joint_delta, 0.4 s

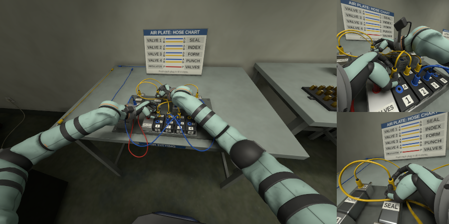R joints 75 8 -38 62 40 -45 94, 679 159 55, 13 82 -55, 99 -11 7, 2, tips 16 28 90, 17 47 92, 6 38 53. L joints 44 64 -33 119 73 -39 84, 529 113 58, 0 -82 -57, -100 4 -5, 2, tips 16 -28 90, 15 -48 92, 5 -38 53. Torso joints 169. Base. Head 9 33. Camera 195 14 424, 68 12 -72, 14 -99 -3

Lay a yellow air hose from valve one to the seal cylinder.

R505502502508504481504504t500497500i499503500m500500500 L504505504506504495508505t499502500i499494500m500501509 B500500500
